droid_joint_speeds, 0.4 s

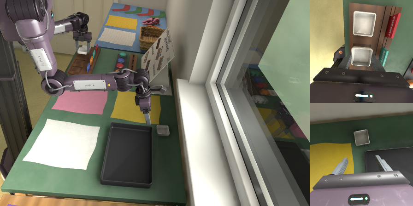R joints 10 3 13 94 -3 -87 4, 548 -336 94, 29 -8 -96, -24 -97 0, 85. L joints -24 -10 28 124 19 -99 -153, 267 375 61, 0 -1 -100, 97 -25 0, 59. Torso joints 795. Base. Camera 246 -1150 846, 29 74 -61, 96 -25 16

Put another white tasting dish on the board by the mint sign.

[0.00, 0.00, 0.00, 0.00, 0.00, 0.00, 0.00, 0.22, 0.00, 0.01, -0.06, -0.11, 0.23, 0.10, -0.17, 0.50, 0.000, 0.000, 0.000, 0.000]
